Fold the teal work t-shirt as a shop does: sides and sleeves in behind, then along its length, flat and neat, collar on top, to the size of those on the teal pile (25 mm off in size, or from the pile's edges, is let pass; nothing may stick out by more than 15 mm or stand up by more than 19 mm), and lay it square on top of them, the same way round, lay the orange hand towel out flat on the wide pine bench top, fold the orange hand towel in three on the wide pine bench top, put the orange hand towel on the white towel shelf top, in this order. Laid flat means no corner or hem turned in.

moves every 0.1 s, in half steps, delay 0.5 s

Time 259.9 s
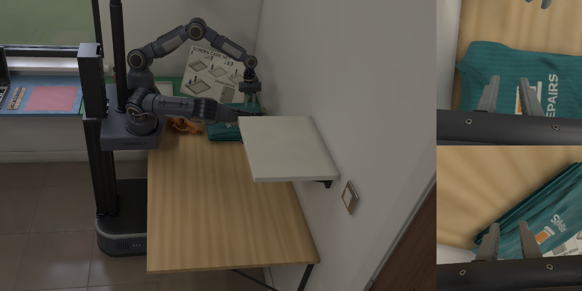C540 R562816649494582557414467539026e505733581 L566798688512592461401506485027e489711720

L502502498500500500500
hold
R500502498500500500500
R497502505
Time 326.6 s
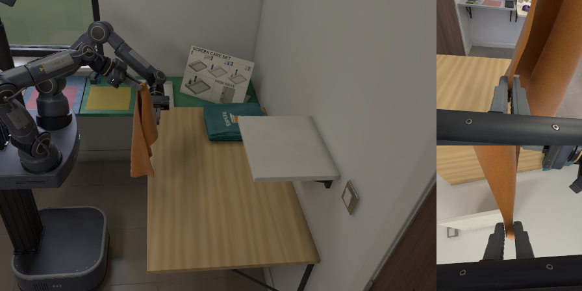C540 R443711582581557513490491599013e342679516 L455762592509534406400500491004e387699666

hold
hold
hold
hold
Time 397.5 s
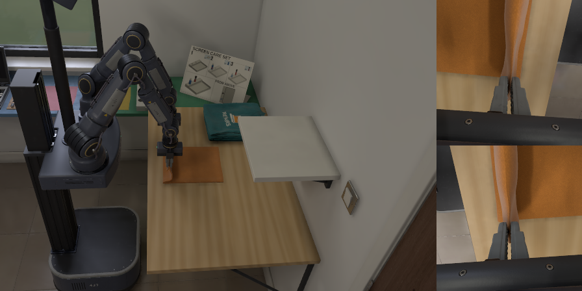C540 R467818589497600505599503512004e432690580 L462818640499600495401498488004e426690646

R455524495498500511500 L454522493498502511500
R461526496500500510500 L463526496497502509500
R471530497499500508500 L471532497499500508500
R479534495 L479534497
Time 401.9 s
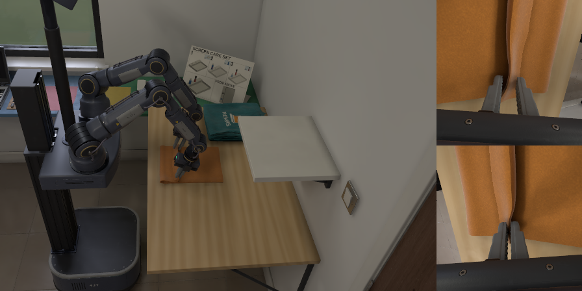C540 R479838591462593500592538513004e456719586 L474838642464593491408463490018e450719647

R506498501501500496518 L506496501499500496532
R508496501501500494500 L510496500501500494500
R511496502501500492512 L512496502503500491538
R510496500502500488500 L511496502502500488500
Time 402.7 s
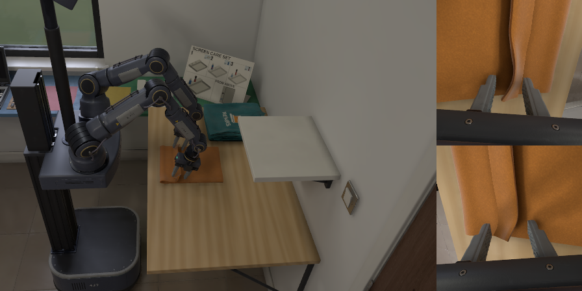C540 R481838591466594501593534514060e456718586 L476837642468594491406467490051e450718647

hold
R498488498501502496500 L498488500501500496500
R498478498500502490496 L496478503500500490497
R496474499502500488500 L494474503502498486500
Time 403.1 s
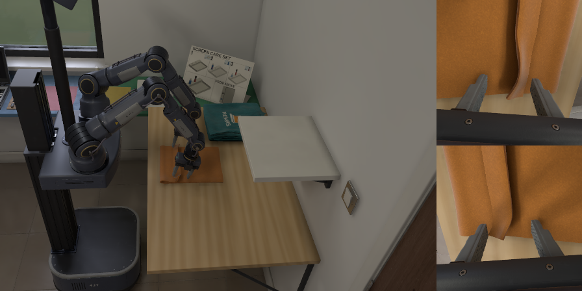C540 R483837592472596501595528514060e455716586 L478837642474596492404473489060e449716646

R492476499502500486494 L492478501502498486500
R488484498501500484500 L488484500502500486497
R482490499501500484500 L480490499503500483495
R467496497503502483497 L465496496503498481500
R457500495503502481496 L457500495503498481500
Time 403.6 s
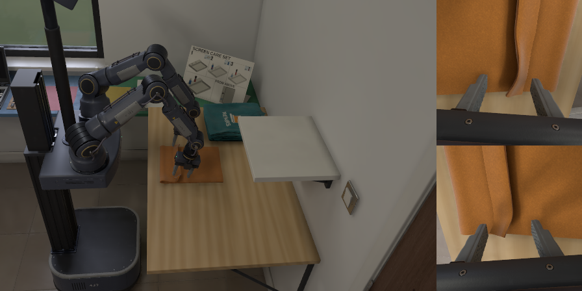C540 R483834591477597502596523513060e452711585 L478834643479597492403478489058e446710647

R465502494501500484500 L465502496501500484500
R481506497502500486500 L481506497502500488500
R496516499 L498514498501500492500
R502520500501500496500 L502522500501500494500
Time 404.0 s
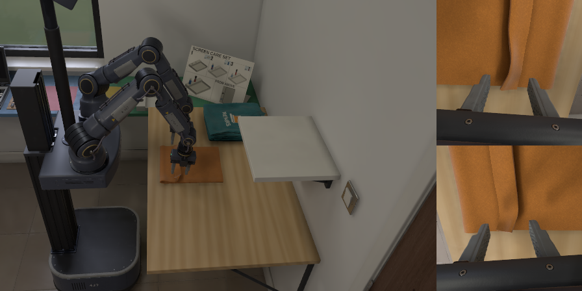C540 R480831591489599504598511513051e446704584 L474831643491599494401490488052e440704646

R504522501501500496500 L502522502
R504518499 L504518501
R506514501 L506516501
R506514501 L506514501
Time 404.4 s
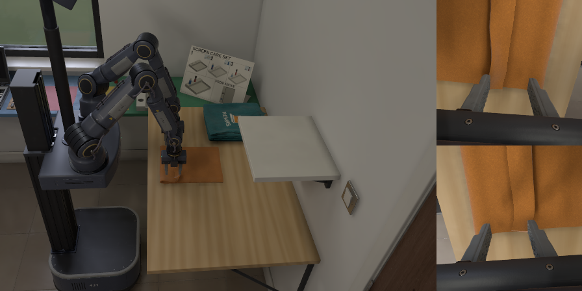C540 R474833590500600505599499513050e445702583 L468833642502600495401501487052e439701646

R506512501 L506512499
R506508501 L506508499
R502504500
L500500500500500498497
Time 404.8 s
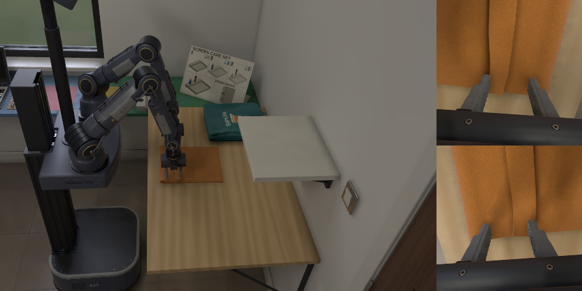C540 R475837590502600506599497513050e448705583 L470837642504600495401503487052e442705646

R498500500
hold
L498500500500500500508
hold
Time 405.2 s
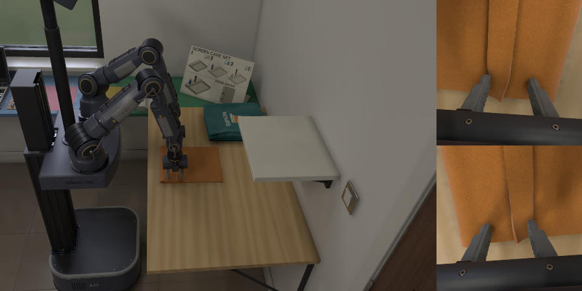C540 R477840591502600506599497513050e450707583 L471840642504600495401503487052e443707646

hold
hold
R504498499500500498490 L502498502500500500490
R508498501500500498490 L508498501500500500490
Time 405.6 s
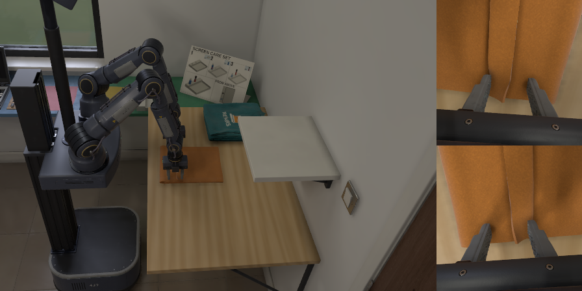C540 R477840591502600506599497513050e450707583 L471840642505600495401504487049e443707646

R508498501500500500490 L510498500500500500490
R508498501 L508498501
R506498501500500502490 L506498501500500502490
R504498501499500504490 L504498501501500504490
R504496499499500504490 L504496499501500504490
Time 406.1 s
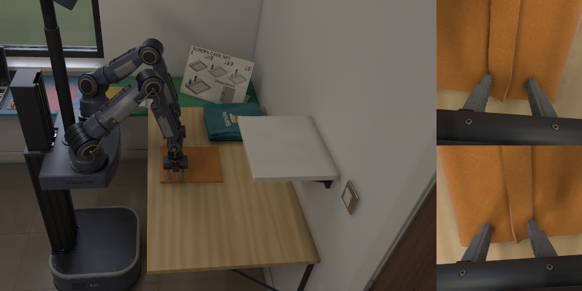C540 R478840591503600506599496513049e450707583 L472840642505600495401504487049e443707646

R504496499499500504500 L502494500499500504490
R502496500501500504488 L502494500499500504500
R502496502501500504485 L502496502499500504496
R504496499499500504500 L504496499501500504500
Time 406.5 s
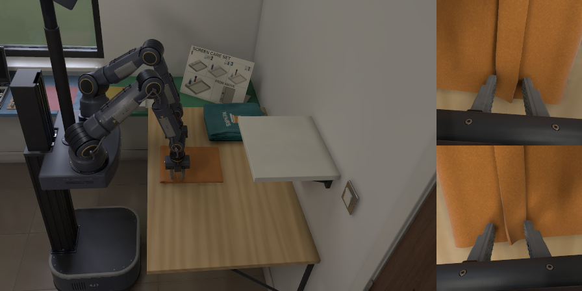C540 R479840591501600505599498513040e450708584 L474840643503600495401502487029e444708646

R502496500499500504500 L504496499501500504500
hold
hold
hold
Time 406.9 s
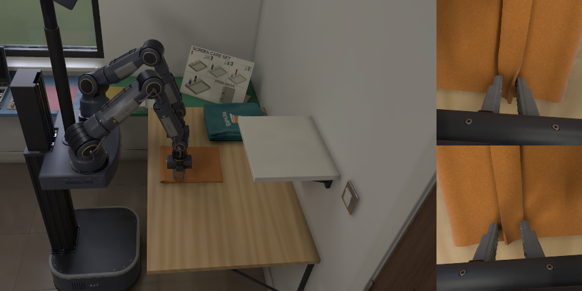C540 R481839591498600505599502513025e450709584 L475839643499600495401499487015e444708646

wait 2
R502498500500500500494 L500498500500500500494
R504498501500500500485 L502498500500500500493
R504500501 L504500501500500500493
R502500500 L504500501
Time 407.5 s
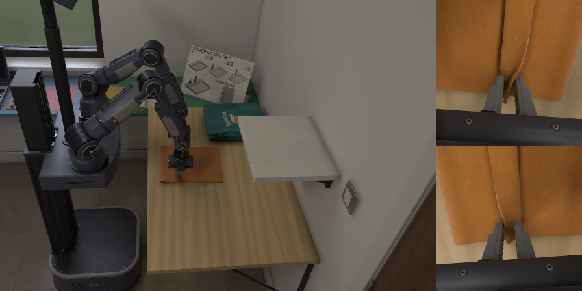C540 R481839591496600505599504513015e450709585 L476839643498600495401497487015e444709645

L500500500500500500495
R500496500 L498496498
R500484500499500504500 L498484500499500504500
R498472498499498508500 L498472500497502509500e494490513
R500468498500498512500 L498468502498502512500e494490513
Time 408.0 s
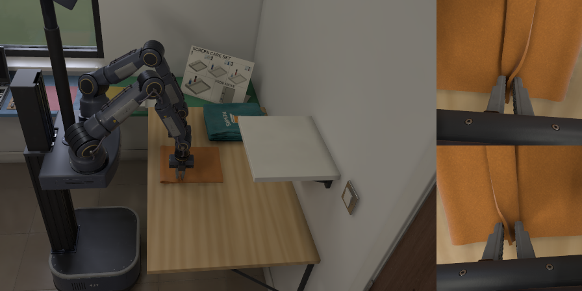C540 R482839591496600505599504513006e451710585 L477839643497600495401497487006e445709646

R500470498498500514500 L500470502498500514500
R502478498497500517500 L502478502499500516500
R504486497497498521500 L504488501497502521500
R510496498496498527500 L509496503496502527500
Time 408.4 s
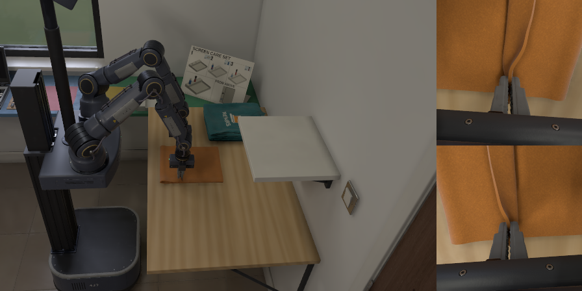C540 R482837591493600504599506513003e449708585 L477837643495600494401494488003e444708647

R514502500495498533500 L513500504495502533500
R514504502496498535500 L515502504495502533500
R512504502497500531500 L512504502497502531500
R510506500496500527500 L510508500497500529500
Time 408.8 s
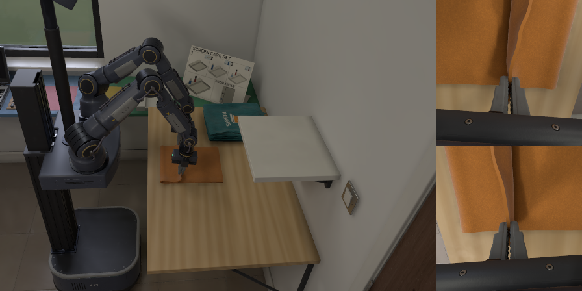C540 R483831591482598503597518514003e450709584 L477831644484598493402483488003e444708648

R508512501498498525500 L508512501496500525500
R506516501498498523500 L506516501498502523500
R506518501497498521500 L506518499497502521500
R504518501497500519500 L506518499499502518500
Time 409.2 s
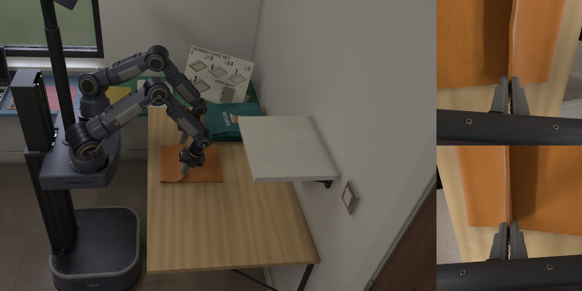C540 R486832591459591499590541514003e458722584 L481831644461591490409460491003e452721649

R502516502498500514500 L504516499498500514500
R500508500 L500510500
R498502498500500502500 L498502498498500502500
hold
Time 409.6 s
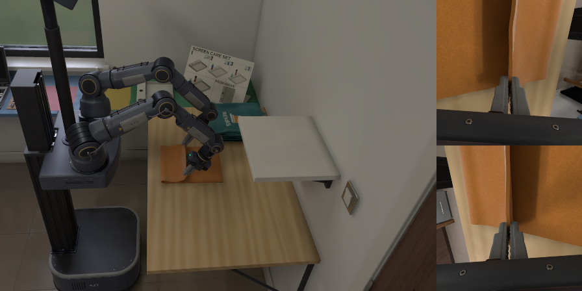C540 R488834592443582497581557514003e464736583 L483834645444582489418443493003e457736650

hold
hold
R502500502500500490511 L502500500502500489511
R507502503503500481521 L506502499503500479521
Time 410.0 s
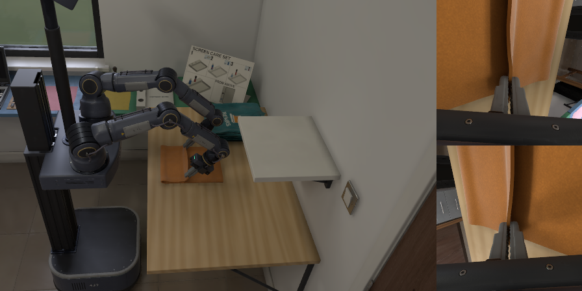C540 R489837592436577496576564513003e466743583 L484837645437577488423436493003e459744651

R509502503504502473500 L508502501504498473500
R511504502503502469516 L510502500503498471524
R511502502503502469500 L510502500505498469500
R508502501505502467500 L510502500505498467500
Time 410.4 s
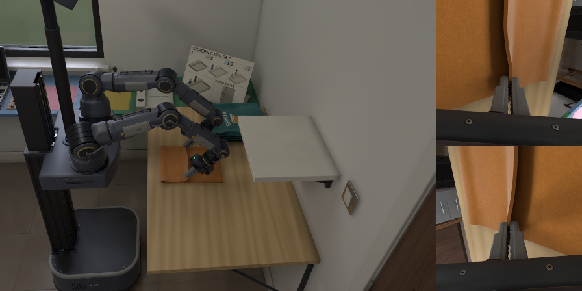C540 R490838592438578496577562513003e466742583 L485838644439579488422438493003e459742650

R508502499505502467500 L509502503505498467500
R508502501503502469500 L509502503505498469500
R511504502503502469500 L510504500505500469500
R511506502505502467500 L510506500503500467500
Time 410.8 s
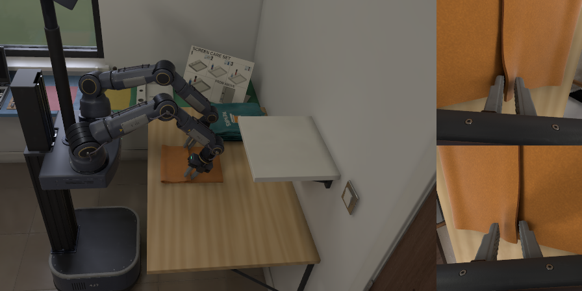C540 R492839593453588499587547514027e463734584 L487838644455588489412454491021e457734650

R508504501503500469500 L508504501503498469500
R506502499502500473500 L504504501504498473500
R502502500503502483500 L502504502503498483500
R500502500503500491500 L500502500501500492500
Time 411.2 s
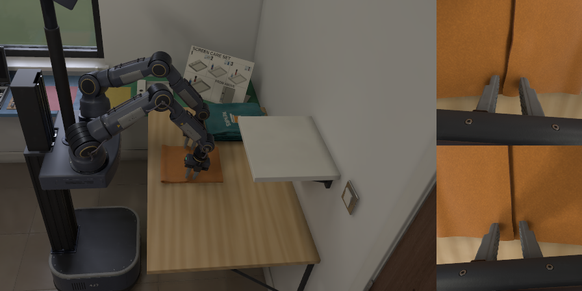C540 R495840593479598503597521513027e458721585 L489840645481598493403480489027e452721648

hold
L498498500
R498490498 L498488498
R498478498 L498478498
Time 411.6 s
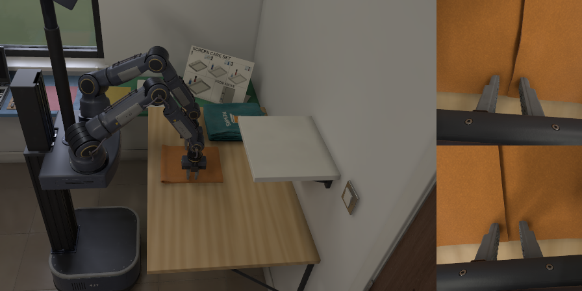C540 R496841593498600505599502513027e455716585 L491841645500600495401499487027e449716647

R498470500 L498470500
R498468500 L498468500
R498478500 L498480500
hold
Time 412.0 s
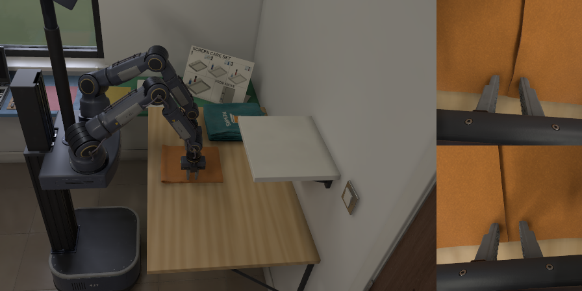C540 R496840593499600505599500513027e455715585 L491840645501600495401500488027e448715647

L500498500
hold
R502498500500500500503 L502498500
R523498502 L523498502
